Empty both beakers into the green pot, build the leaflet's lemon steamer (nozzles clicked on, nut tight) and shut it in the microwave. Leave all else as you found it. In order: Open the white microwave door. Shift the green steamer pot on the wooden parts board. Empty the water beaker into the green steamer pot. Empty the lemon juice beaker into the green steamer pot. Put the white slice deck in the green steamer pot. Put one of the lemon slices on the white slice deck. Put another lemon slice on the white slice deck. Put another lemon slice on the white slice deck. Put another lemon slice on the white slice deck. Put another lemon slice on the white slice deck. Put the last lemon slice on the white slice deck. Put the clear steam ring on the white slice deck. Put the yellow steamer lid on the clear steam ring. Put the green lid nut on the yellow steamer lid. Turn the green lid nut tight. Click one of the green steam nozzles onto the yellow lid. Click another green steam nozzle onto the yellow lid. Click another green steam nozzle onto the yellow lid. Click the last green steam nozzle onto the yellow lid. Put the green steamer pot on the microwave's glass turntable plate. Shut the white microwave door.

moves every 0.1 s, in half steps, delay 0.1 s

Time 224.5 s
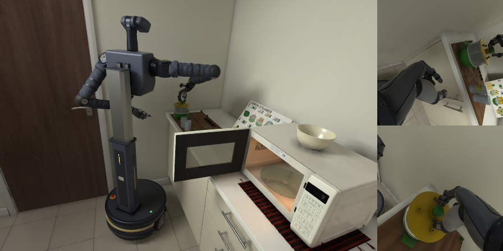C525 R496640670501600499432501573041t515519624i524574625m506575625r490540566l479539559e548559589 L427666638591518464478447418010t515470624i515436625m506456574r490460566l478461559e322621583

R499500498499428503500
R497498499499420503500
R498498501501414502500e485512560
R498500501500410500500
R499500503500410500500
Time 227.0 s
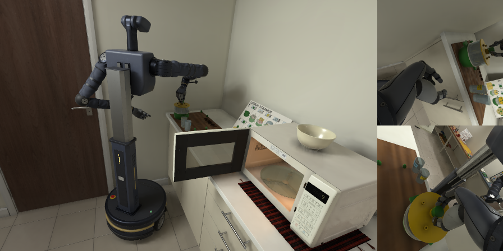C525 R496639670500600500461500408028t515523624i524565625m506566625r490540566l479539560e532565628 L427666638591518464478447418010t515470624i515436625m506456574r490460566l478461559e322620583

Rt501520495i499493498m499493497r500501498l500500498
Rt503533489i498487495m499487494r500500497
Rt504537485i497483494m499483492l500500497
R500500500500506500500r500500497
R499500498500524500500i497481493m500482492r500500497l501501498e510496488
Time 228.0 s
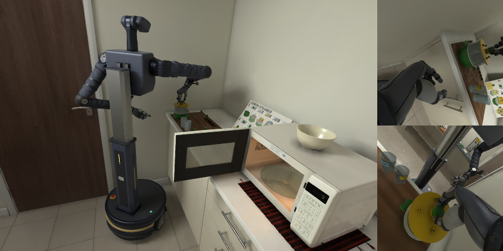C525 R496640669500600499413500451022t514527624i524564625m507565625r491540559l479541554e539565616 L427666638591518464478447418010t515470624i515436625m506456574r490460566l478461559e322621583

R501504502502590499500l500500498
R503504501502588499500
R503504501500588500500r499501499l500501499
R503504501500588500500e521486432
R502504499502586499500
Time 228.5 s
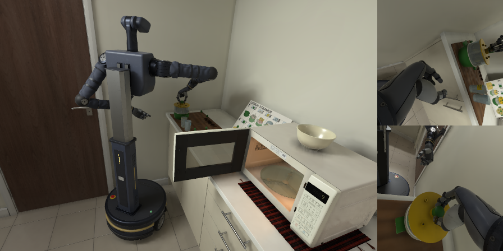C525 R496640670500600499403500523022t514527624i524564625m507565625r490541557l479541552e545564601 L427666638591518464478447418010t515470624i515436625m506456574r490460566l478461559e322621582

R502504499502580499500t506535485r500501499l500501499
R502504499500568500500e507476471
R502504499500560500500
R502504499499556498500e502494483 Le498500496
R502504499499556498500
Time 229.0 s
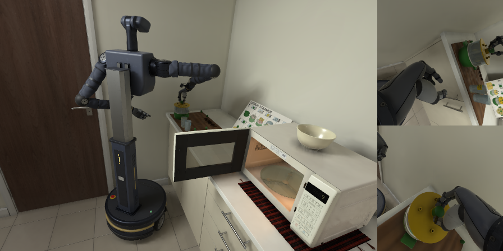C525 R496640670500600499442501581022t514527624i524564625m507565625r490542556l478542551e548558589 L427666638591518464478447418010t515470624i515436625m506456574r490460566l478461559e322621583

R501504497499558498500
R501504497499562498500
R502504499499568498500
R503504501501576497500
R502504499501584497500
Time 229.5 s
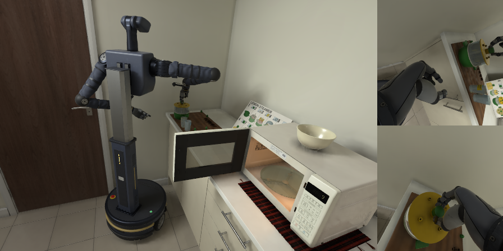C525 R496640670499600499499501600022t515527624i524564625m507565625r490542556l478542551e548565589 L427666638591518464478447418010t515470624i515436625m506456574r490460566l478461559e322621583

R502504499499588498500e486534555
R503504501499588498500
R502504499499590498500e473532580
R502504499499590498500
R502504499498586496500
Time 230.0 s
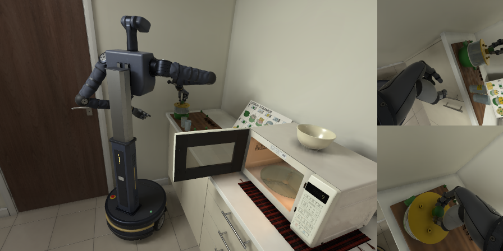C525 R496640670499600501567500574022t515527624i524564625m507565625r490542556l478542551e544572602 L427666638591518464478447418010t515470624i515436625m506456574r490460566l478461559e322621583

R502504499496572497500e467530561
R502504499497554499500
R501502497497530499500
Rt506536485r500501500
hold
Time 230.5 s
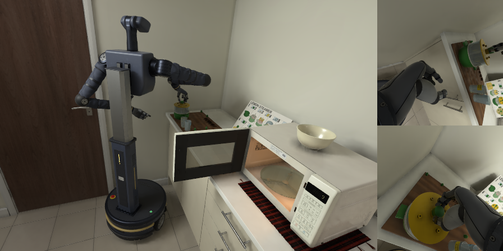C525 R496640670500600500594500533022t515527624i524564625m507565625r490542556l478542551e537579615 L427666639591518464478447418010t515470624i515436625m506456574r490460566l478461559e322621583

hold
Rt503519494i499491497m499490496
Rt499500500i500499500m500499500r500499500
Rt500499500i500501500m500501500
Rt500498500i499503500m500503500
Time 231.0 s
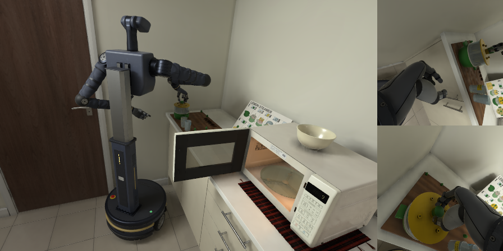C525 R496640670500600500594500533025t515525624i524565625m507566625r490542556l478542551e537579615 L427666639591518464478447418010t515470624i515436625m506456574r490460566l478461559e322621583

Rt500497500i499504500m500504500
Rt500493500i500508500m500508500r500499502l500499501
Rt499493500i500509500r500499506l501497503
Rt500496500i500506500m499504500r500499505l500499504
Rt500499500i500502500l500499503
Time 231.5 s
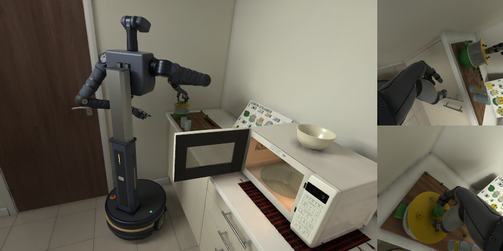C525 R496640669500600499594500533041t515518624i524574625m507574625r491541559l479540553e537579615 L427666638591518464478447418010t515470624i515436625m506456574r490460566l478461559e322621583

Rr500500502l500499505
R500500500500488500500t500501500
R500498500500466500500r500500502l501499504
R502496499500440500500r500500502e529470457
R502498499501416502500
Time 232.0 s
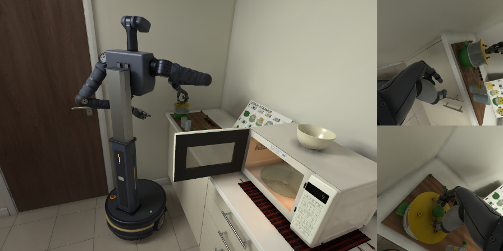C525 R496640670500600499587500549041t515519624i524575625m506574625r491541563l479539559e538578613 L427666639591518464478447418010t515470624i515436625m506456574r490460566l478461559e322621583

R502498499501404502500r499500502
R501498497501398502500e533460410
R499500498501398502500r500500502
R500500500501402502500
R500498500501408502500e510462456
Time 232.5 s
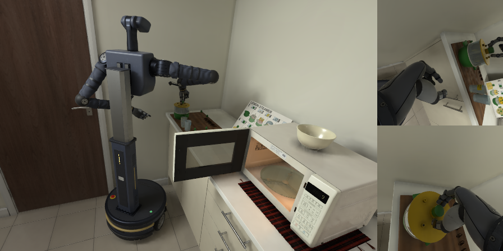C525 R496640669500600498506502600041t515519624i524575625m506574625r490541566l479539560e548567590 L427666638591518464478447418010t515470624i515436625m506456574r490460566l478461559e322621583

R500498500501416502500
R501498502502426504500e503458501
R502498504502438504500
R502498504501446502500
R501500502500448500500
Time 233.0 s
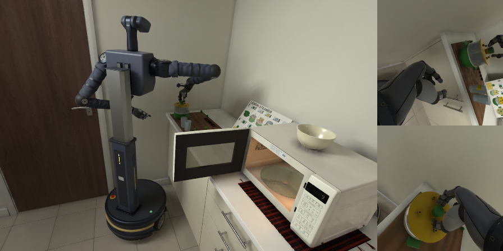C525 R496640669500600499448501585041t515519624i524575625m506574625r490541566l479539560e548558589 L427666638591518464478447418010t515470624i515436625m506456574r490460566l478461559e322621583

R501500502500448500500
R500500500500438500500e496534514
R499500498500426500500
R499500498501414502500
R499498503501406502500
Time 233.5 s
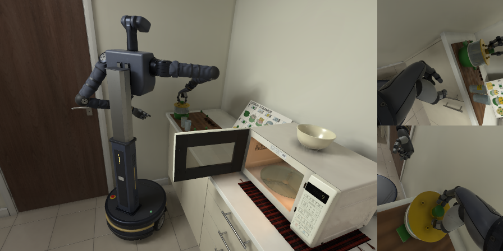C525 R496640669501600499409501542041t515519624i524575625m506574625r490541566l479539560e547562594 L427666638591518464478447418010t515470624i515436625m506456574r490460566l478461559e322621583

R496500502501416502500e480512565
R498500501500436500500
R500498500499462498500
hold
R502500499500498500500
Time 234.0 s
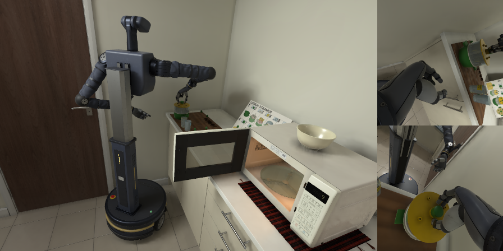C525 R496640670500600500401500485041t515519624i524575625m506574625r490541566l479539560e543565608 L427666639591518464478447418010t515470624i515436625m506456574r490460566l478461559e322621583

R502502499
hold
hold
hold
Rt500505500i500496500m500496500
